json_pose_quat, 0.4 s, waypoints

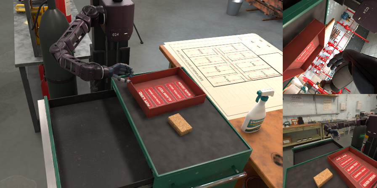R 550 -86 1128, 51 83 -23, -86 51 -8, 36, tips 13 15 104, 18 63 105, 3 64 106, -10 64 102, -23 66 92. Camera 1517 -443 1876, -71 31 -63, 34 94 8
{"arm": {"position": [0.550, -0.086, 1.128], "rotation": [0.554, -0.408, 0.670, 0.281], "gripper": 0.036, "thumb": [0.013, 0.015, 0.104], "index": [0.018, 0.063, 0.105], "middle": [0.003, 0.064, 0.106], "ring": [-0.010, 0.064, 0.102], "little": [-0.023, 0.066, 0.092]}}

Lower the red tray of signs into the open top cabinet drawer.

{"arm": {"position": [0.539, -0.029, 1.083], "rotation": [0.230, -0.290, 0.877, 0.305], "gripper": 0.035, "thumb": [0.012, 0.016, 0.105], "middle": [0.003, 0.063, 0.105]}}
